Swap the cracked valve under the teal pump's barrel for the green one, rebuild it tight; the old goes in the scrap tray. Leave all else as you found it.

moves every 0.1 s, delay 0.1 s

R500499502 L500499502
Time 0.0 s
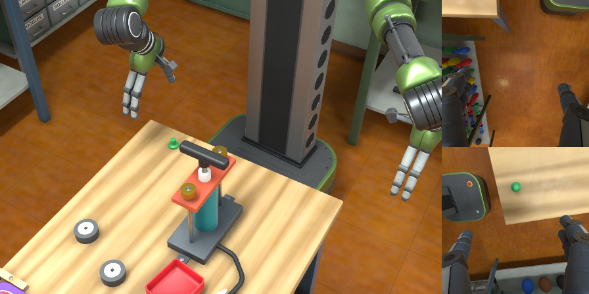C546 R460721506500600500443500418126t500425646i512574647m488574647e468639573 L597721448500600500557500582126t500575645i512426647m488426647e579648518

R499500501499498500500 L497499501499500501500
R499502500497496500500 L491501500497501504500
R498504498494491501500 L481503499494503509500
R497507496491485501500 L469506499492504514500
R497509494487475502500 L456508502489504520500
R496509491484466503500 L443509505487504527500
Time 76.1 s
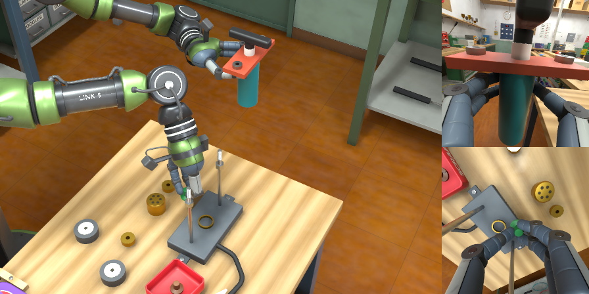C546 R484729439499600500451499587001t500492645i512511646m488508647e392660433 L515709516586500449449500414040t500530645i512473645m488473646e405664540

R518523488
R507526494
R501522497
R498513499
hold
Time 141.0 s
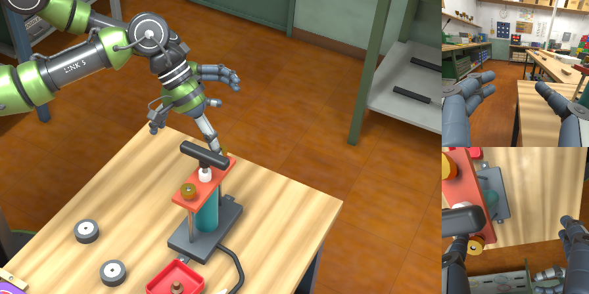C546 R481705453500600500419500559126t500421643i512574646m488574647e386662435 L501715501585500447447499415060t500539646i512462646m488462647e393667534

R498500522
R507500522
R515501519
R519501510t500498499
R519500501t500496499
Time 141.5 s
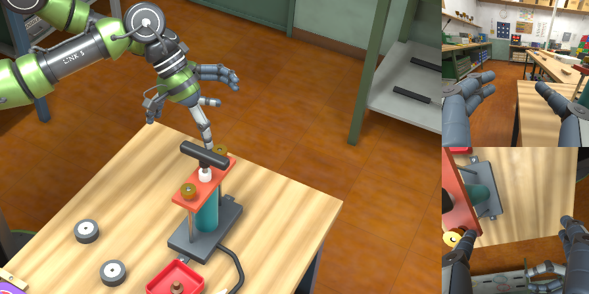C546 R481705461500600500419500559126t500431648i512574646m488574647e388661437 L501715501585500447447499415060t500539646i512462646m488462647e393666534

R517499492t500493498
R513500485t500492497
R507500479t500492496
R499500477t500491496
R491500477
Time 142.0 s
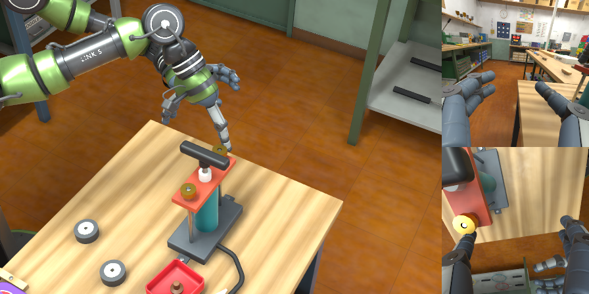C546 R488705460500600501418500557126t500428647i512574646m488574647e393659438 L501715502585500447447499415060t500539646i512462646m488462647e393667534

R483500481t500497499
R479500489t500501501
R477500497t500504502
R480499507t500506502
R484499513t500507503
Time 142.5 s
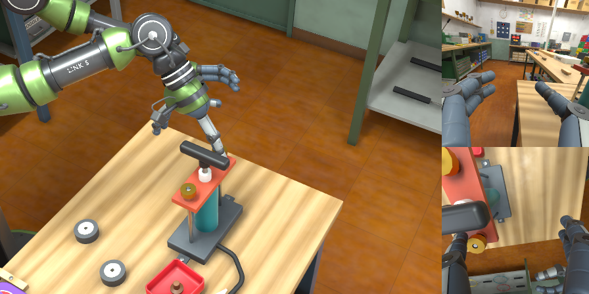C546 R483705452500600500419500558126t500418643i512574646m488574647e387662435 L501715501585500447447499415060t500539646i512462646m488462647e392667534

R492499518t500508503
R498499521t500508503
R507499521t500507503
R514500522
R522501517t500504502
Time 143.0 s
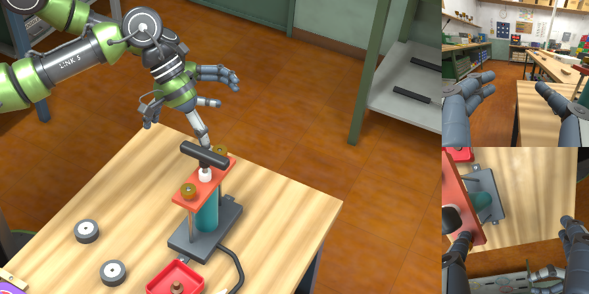C546 R478705457500600499422501562126t500425645i512574646m488574647e386662436 L501715500585500447447500415060t500539646i512462646m488462647e393666534

R524502506
R521500494t500496499
R514500485t500493498
R505499480t500493498
R498499477t500493497
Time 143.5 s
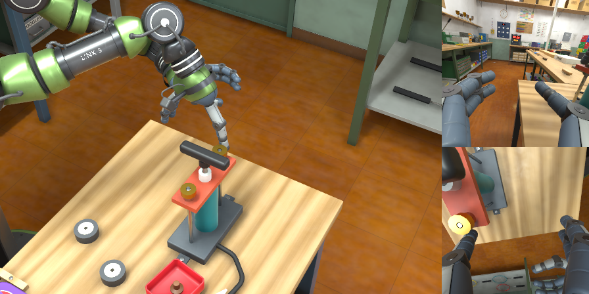C546 R488706461500600500419500558126t500431648i512574646m488574647e393659439 L502716502585500447447499415060t500539646i512462646m488462647e393666535

R490500477t500494497
R483501481t500498499
R479500490t500502501
R478500498t500504502
R481499507t500506503
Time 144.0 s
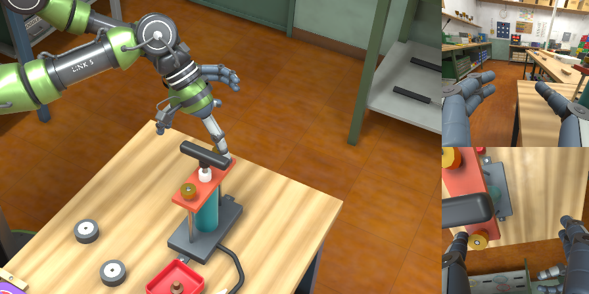C546 R485706452500600500419500558126t500419643i512574646m488574647e389661435 L501715501585500447447499415060t500539646i512462646m488462647e392667534

R484500513t500507503
R490499519t500508504
R497499522t500509503
R507499522t500507503
R515499521
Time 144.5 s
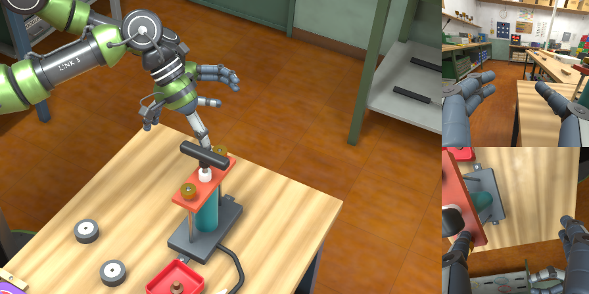C546 R478706456500600500421500561126t500423645i512574646m488574647e385662435 L501715501585500447447499415060t500539646i512462646m488462647e393666534

R521501514
R521501504t500498499
R519500493t500495498
R513500485t500493497
R506500480t500492497
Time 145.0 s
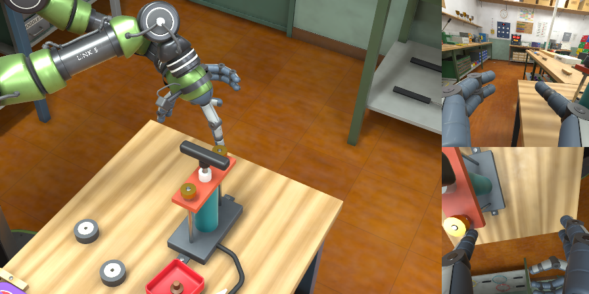C546 R486706462500600500419500559126t500432648i512574646m488574647e392660439 L502716502585500447447499415060t500539646i512462646m488462647e393666535

R499500478t500491497
R496500481t500492497
Rt500497499
Rt500501500
Rt500503501
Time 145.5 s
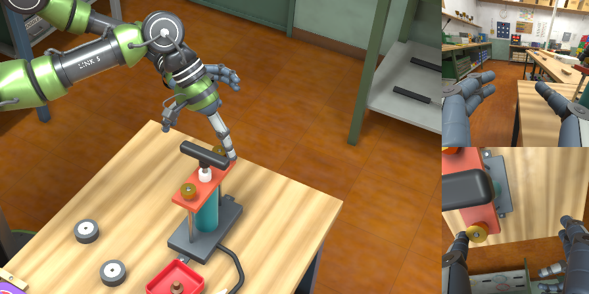C546 R488706455500600500418500558126t500420644i512574646m488574647e392660436 L501715501585500447447499415060t500539646i512462646m488462647e392667534

hold
R498500500t500505502
R493499496
R486499492t500506503
R480499493t500507503
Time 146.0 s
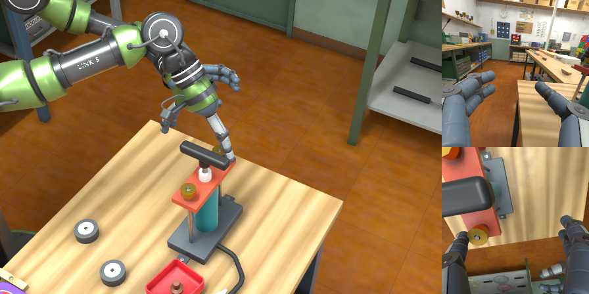C546 R488706454500600500419500559126t500421643i512574646m488574647e392660436 L502716501585500447447499415060t500539646i512462646m488462647e393666534

R477500498
R479500507t500509504
R483500514t500510504
R491499520t500510504
R498499522
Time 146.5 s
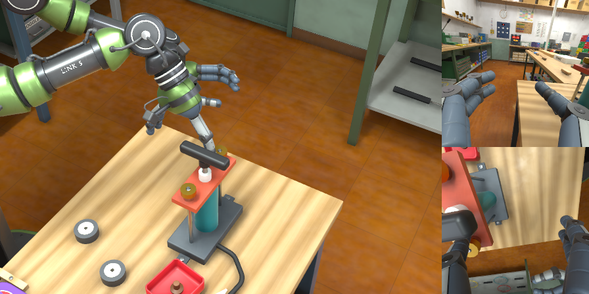C546 R480706454500600500420500559126t500424645i512574646m488574647e385663435 L501715501585500447447499415060t500539646i512462646m488462647e393667534

R507499521
R514501518t500500501
R517500509t500496499
R518500501t500494498
R516499492t500492496
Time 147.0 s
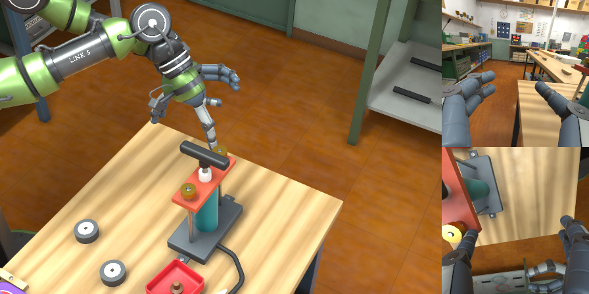C546 R483706462500600500419500559125t500432649i512574646m488574647e389661438 L502716502585500447447499415060t500539646i512462646m488462647e393666534

R513500485t500490496
R507500479t500490495
R500500477t500489495
R491500476
R483500481
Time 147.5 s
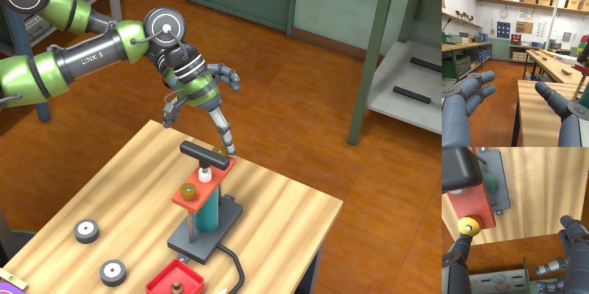C546 R489706458500600500418500557126t500422644i512574646m488574647e393659437 L502716502585500447447499415060t500539646i512462646m488462647e393666534

R479499489t500501501
R479499497t500503502
R486499502t500505503
Rt500506503
Rt500506503
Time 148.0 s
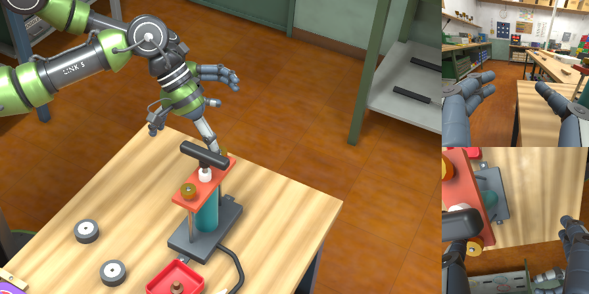C546 R481706452500600500419500559126t500419643i512574646m488574647e386662434 L501715501585500447447499415060t500539646i512462646m488462647e393666534

Rt500506503
Rt500507503
R498499501
R497499503t500506502
R495499505t500506502
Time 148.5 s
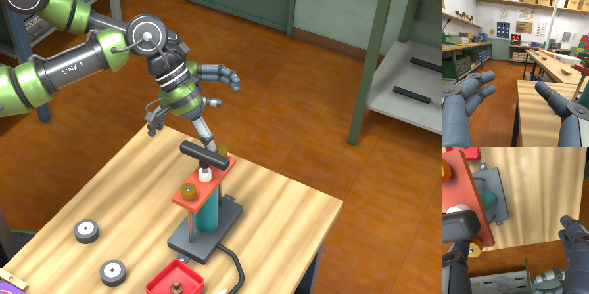C546 R481706452500600500419500559126t500423645i512574646m488574647e386662434 L501715501585500447447499415060t500539646i512462646m488462647e393666534

R495499507
R495499507
R496499508
R497499508t500501501
R498499508
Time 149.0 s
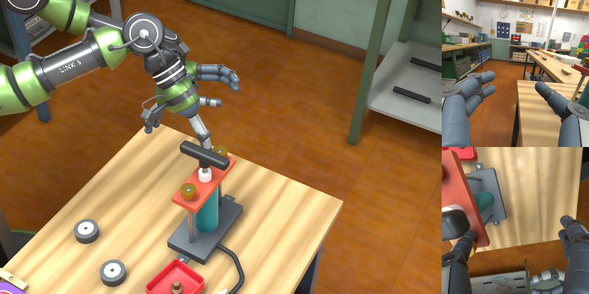C546 R479706454500600500420500559126t500428646i512574646m488574647e385663435 L501715501585500447447499415060t500539646i512462646m488462647e393666534

R499499509t500499500
R501499509
R502499509t500498499
R503499508t500497499
R504499508t500495498
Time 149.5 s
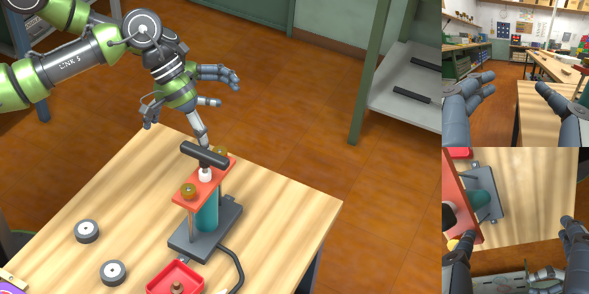C546 R478706457500600500420500560126t500429647i512574646m488574647e385662436 L501715501585500447447499415060t500539646i512462646m488462647e393666534

R504500507
R505499506t500494497
R505499504t500494497
R506499504t500493497
R507499503
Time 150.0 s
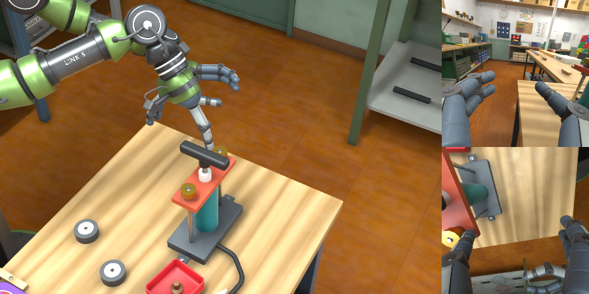C546 R480706461500600500419500559126t500428647i512574646m488574647e387662437 L501715501585500447447499415060t500539646i512462646m488462647e393666534

R507499502t500492496
R508499501t500491496
R509499499t500490495
R509499498t500489495
R508499496t500489495
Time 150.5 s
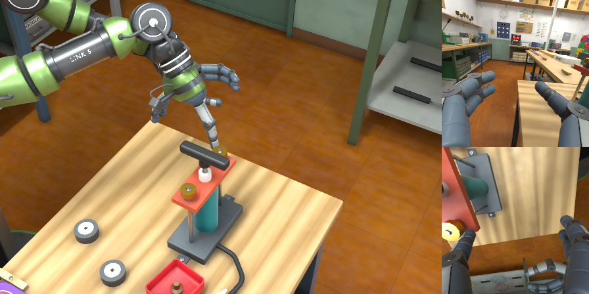C546 R482706463500600500419500559126t500428647i512574646m488574647e389661438 L501715502585500447447499415060t500539646i512462646m488462647e393666534

R507499495t500489495
R506498493t500490496
R505498493
R505499492
R504499492t500497498
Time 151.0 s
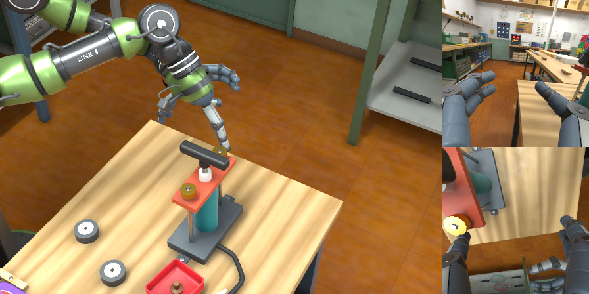C546 R486706462500600501418499558126t500420644i512574646m488574647e392660438 L502715501585500447447499415060t500539646i512462646m488462647e393667534

R504499492t500499499
R502499491t500501500
R502500491t500502501
R500500491t500504502
R500500492t500505502
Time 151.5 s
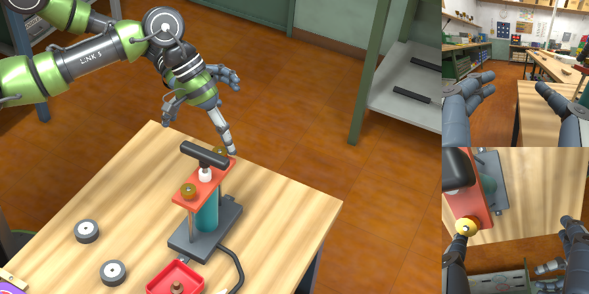C546 R488706459500600500419500558126t500419642i512574646m488574647e393659438 L502715501585500447447499415060t500539646i512462646m488462647e393666534

R498500492t500505502
R497500491t500505502
R496500491t500505502
R495500492t500505503
R494500493t500506503
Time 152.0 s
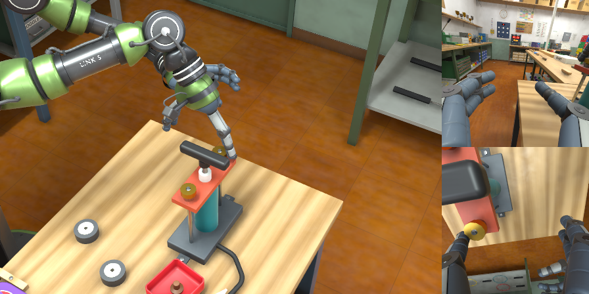C546 R488706456500600500418500558126t500422644i512574646m488574647e392660437 L502716501585500447447499415060t500539646i512462646m488462647e393666534

R493500493t500506503
R492501494t500507503
R491501494t500508503
R490501495t500509504
R490500497t500509504
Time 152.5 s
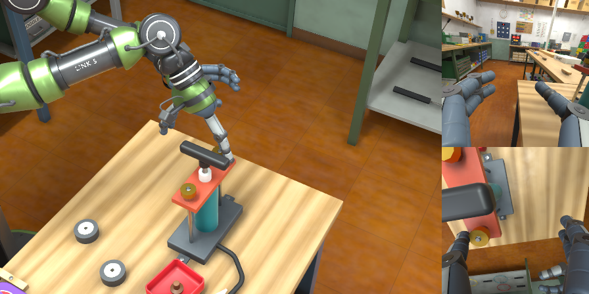C546 R487706453501600500419501558126t500422644i512574646m488574647e390661436 L502716501585500447447499415060t500539646i512462646m488462647e393666534

Rt500509504
Rt500510504
Rt500510504
R498501502
hold
R498501501t500510503
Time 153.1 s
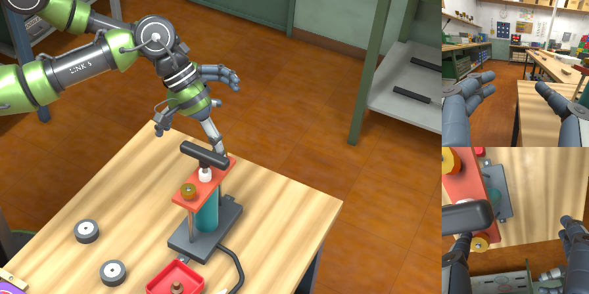C546 R485706452501600500419500559126t500424645i512574646m488574647e389661435 L501715501585500447447499415060t500539646i512462646m488462647e393666534

R500500496
R505500490500497501500t500509503
R519500487500485501500t500507503
R532499487500472500500
R536499489500468500500t500497499
R530499491500472499500t500493497
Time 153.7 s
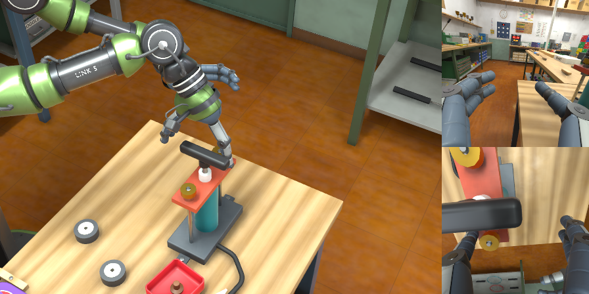C546 R490706449499600500411499546124t500433649i512574646m488574647e392660434 L501715501585500447447499415060t500539646i512462646m488462647e393667534

R518499494501483499500t500492497
R507498497501492499500
hold
hold
hold
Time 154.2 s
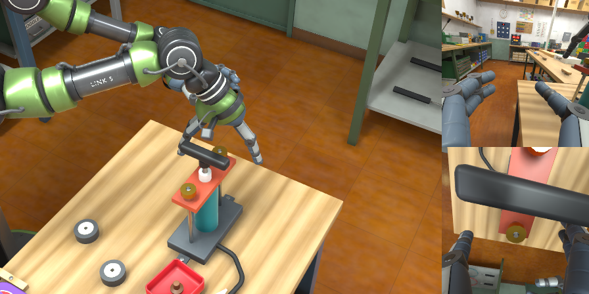C546 R499706446500600500403500522126t500425646i512574646m488574647e397658433 L501715501585500447447499415060t500539646i512462646m488462647e392667534

hold
hold
Rt500509500i500491500m500491500
Rt500512500i500487500m500488500
Rt500511500i500488500m500489500
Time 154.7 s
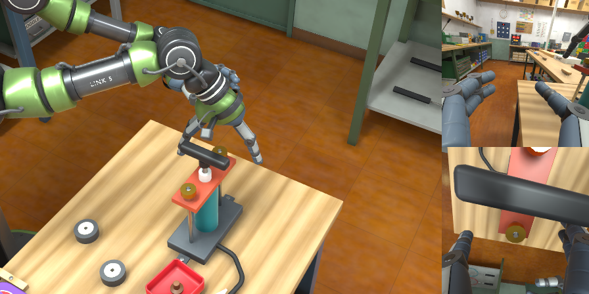C546 R499706446500600500403500522126t500426646i512573647m488572647e397658433 L502715501585500447447499415060t500539646i512462646m488462647e393666534

Rt500510500i500489500m500489500
Rt500511500i500488500m500489500
Rt500511500i500488500m500489500
Rt500510500i500488500m500489500
Rt500510500i500488500m500489500
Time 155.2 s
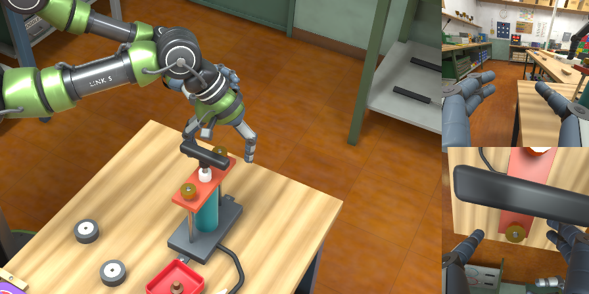C546 R499706446500600500403500522092t500445646i512553647m488554647e397658432 L501715501585500447447499415060t500539646i512462646m488462647e393666534

Rt500511500i500488500m500489500
Rt500510500i500488500m500489500
Rt500511500i500488500m500488500
Rt500511500i500488500m500488500
Rt500512500i500488500m500488500
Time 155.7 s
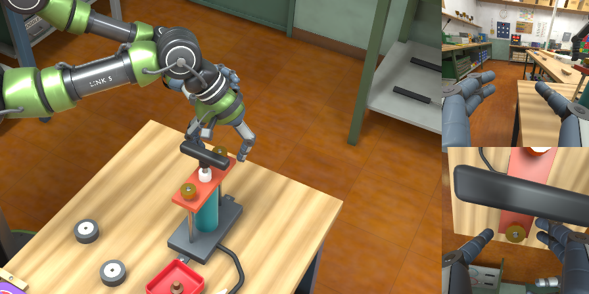C546 R499706446500600500403500522061t500459646i512536647m488538647e397658432 L501715501585500447447499415060t500539646i512462646m488462647e393666534

Rt500513500i500488500m500488500
Rt500513500i500488500m500487500
Rt500514500i500493500m500488500
Rt500507500i500494500m500494500
Rt500502499i500499499m500499499
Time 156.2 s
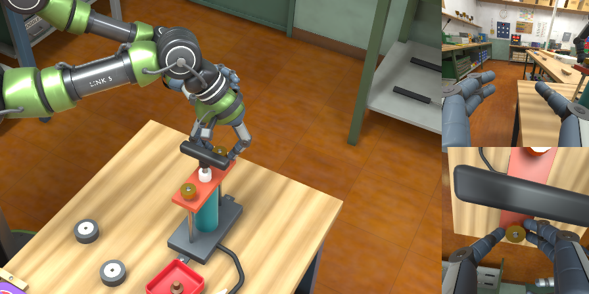C546 R499706446500600500403500522026t500478646i512520647m488521647e397658432 L501715501585500447447499415060t500539646i512462646m488462647e393666534

Rt500513494i500490496m500491496
Rt500523489i500483493m500483493
Rt500527487i500480492m500481492
Rt500533481i500474488m500475489
R498499500500504500500t500535479i500471486m500473487
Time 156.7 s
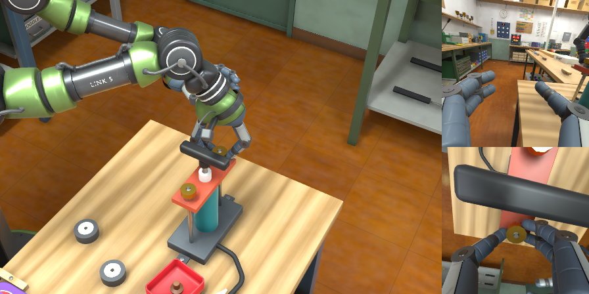C546 R499706446500600500403500523020t500481645i512518646m488517646e397658432 L502715501585500447447499415060t500539646i512462646m488462647e393667534

R498499500500512500500t500536479m500472487
R498498500500519500500i500470485m500472486
R498498500500523500500t500535478m500471486
R498498500500524500500
R498498500499525499500
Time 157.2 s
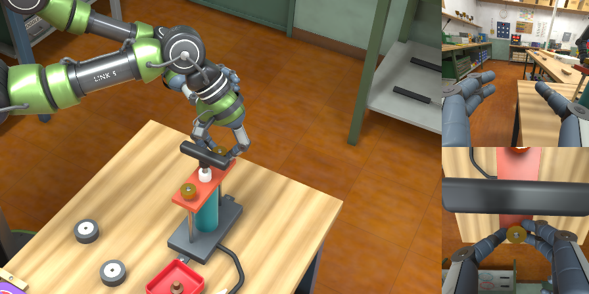C546 R499707446499600501410499543019t500482644i512517646m488517646e399657434 L502715501585500447447499415060t500539646i512462646m488462647e392667534

R498498500499525499500
R498498500500525500500
R498498500500525500500t500536478i500470485
R498498500500525500500
R498498501499525500500m500470485
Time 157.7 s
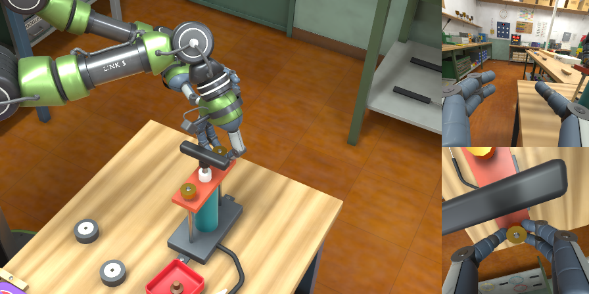C546 R499707446500600501431499573018t500482644i512517646m488517646e403655436 L502715501585500447447499415060t500539646i512462646m488462647e392667534

R498498501500525500500
R498498501500521499500
R498498501500513499500
hold
hold
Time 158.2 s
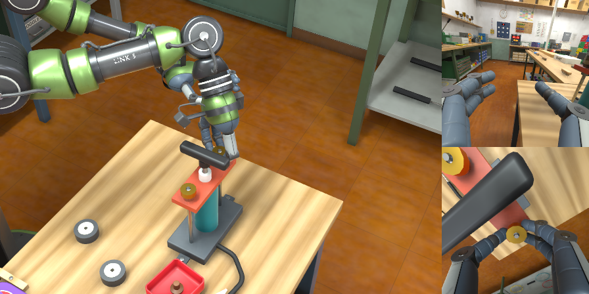C546 R499707446500600501454499589018t500482644i512517646m488517646e407652438 L501715501585500447447499415060t500539646i512462646m488462647e392667534

hold
Rt500519491i500484494m500484494
R498499501t500501500i500499500m500499500
Rt500499500i500501500m500501500
R499497500t500498500i500503500m500503500
R499493500500501500500t500498500i500504500m500504500
R499486499t500493500i500510500m500509500
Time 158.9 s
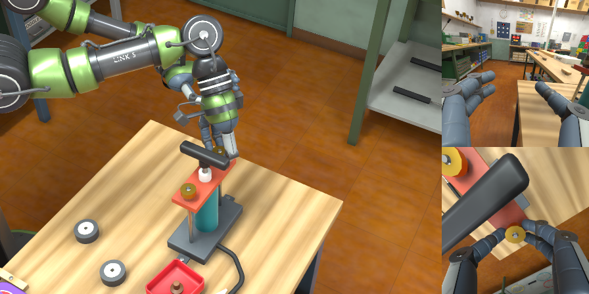C546 R499706446500600500455500589024t500478645i512518646m488519646e407652438 L501715501585500447447499415060t500539646i512462646m488462647e392666534

R499474499t500482500i500518500m500517500
R497464499t500480500i500519500m500518500
R490457498500497500500t500487500
R479457496500494500500i500507500m500508500
R462466494500489500500
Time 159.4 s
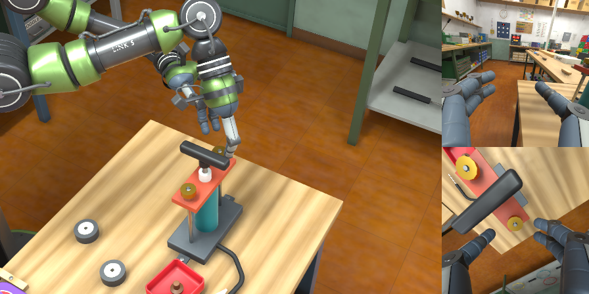C546 R498695446500600501455500589061t500459645i512537646m488537646e407652438 L501715501585500447447499415060t500539646i512462646m488462647e393666534

R448475492500485500500
R438482491500482501500
R436484490500481501500
R440487491500482501500
R448489492499484500500
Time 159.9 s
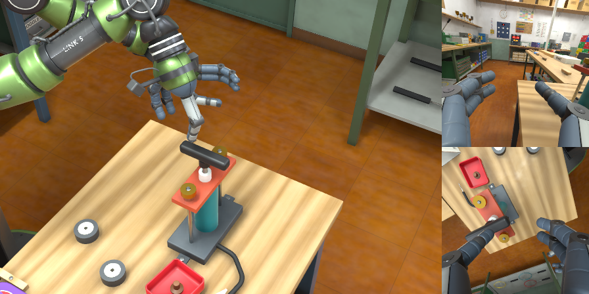C546 R477683443500600501437500577064t500459645i512540646m488540646e389661434 L501715501585500447447499415060t500539646i512462646m488462647e393667534

R461491495500488500500
R473494496500492500500
R485497498500496501500
hold
hold
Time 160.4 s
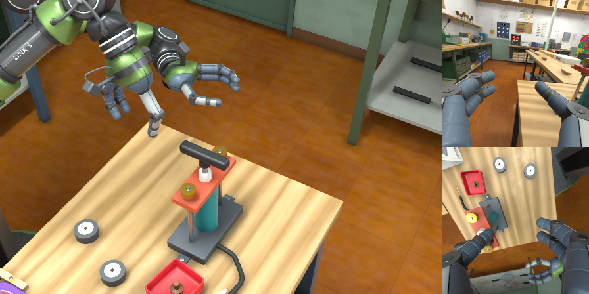C546 R461680441501600500424500565064t500459645i512540646m488540646e375666430 L501715501585500447447499415060t500539646i512462646m488462647e393666534

hold
hold
hold
hold
hold
